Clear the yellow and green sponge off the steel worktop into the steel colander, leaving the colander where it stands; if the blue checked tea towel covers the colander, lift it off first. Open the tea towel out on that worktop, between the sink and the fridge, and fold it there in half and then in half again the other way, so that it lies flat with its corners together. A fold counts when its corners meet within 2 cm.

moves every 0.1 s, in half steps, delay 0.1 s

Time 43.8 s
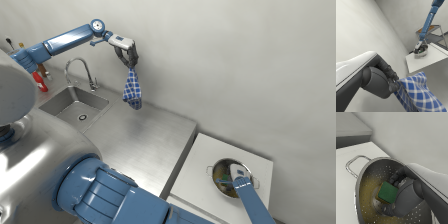C546 R600777372502600505537495593079t522516677i534616678m509617678r486557594l470555584e572651253 L449663507533594491409534524001t525455677i535431678m511433676r485439580l469440572e317634458

R496460496 L515536443502500504500
R498450496 L519542439502500506500e502508500
R496444498 L519544439e502508500
R496442498 L519544441500500504500
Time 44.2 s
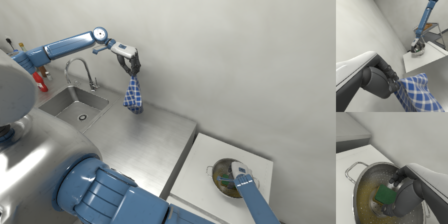C546 R600769371502600505537494593079t522516677i534616678m509617678r486557594l470555584e573645251 L453672496529595492408530524001t525455677i535431678m511433676r485439580l469440572e315636457

R496444498 L517548441500500504500
R496444498 L519552439502500504500
R496442498 L521558433502500506500
R496442498 L523564429500500506500e514516501
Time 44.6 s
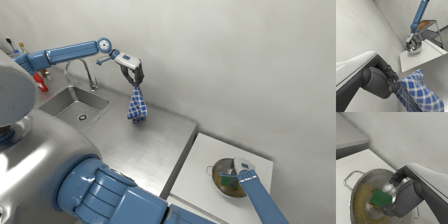C546 R601756372502600505537494593079t522516677i534616678m509617678r486557594l470555584e574635248 L458684482525597494407526524001t525455677i535431678m511434676r485439580l469440572e315639456

R496444498 L523564431500500504500e518514503
R494444500 L523564431502500504500
R490442500 L523566431502500506500
R484444503 L523566431502500506500
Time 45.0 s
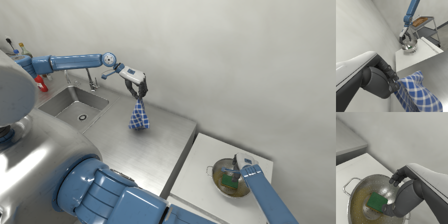C546 R600745372502600505537494593079t522516677i534616678m509617678r486557594l470555584e574629246 L463697470521598494405522524001t525455677i535431678m511434676r485439580l469440572e317641456

R478446507t500502500i500498500m500498500 L523566431502498504500
R471452511500494500500t500505500i500495500m500495500 L523566431502498504500
R465458514502488500500t500509500i500491500m500491500 L521564431500500504500e536520504
R459466516502482500500t499511500i500490500m500489500 L523564431500500506500e542522504
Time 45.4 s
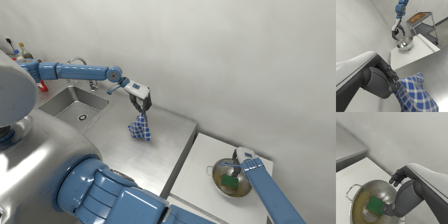C546 R597734373502600505536494593075t522518677i534615678m509615678r486557594l470555584e573623244 L469712455517598496404517523001t525455677i535431678m511434676r485439580l469440572e322646457

R455472518504480500500t499511500i500494500m500489500 L523566431502500506500e544530502
R451478520504480502500t500503500i500494500m500495500 L523566429502500504500e548534500
R449484520504482502500t500503500i500495500m500497500 L523566431502498504500e544540496
R447486521504482500500i499497499m500498499 L523564431502498504500e548542494
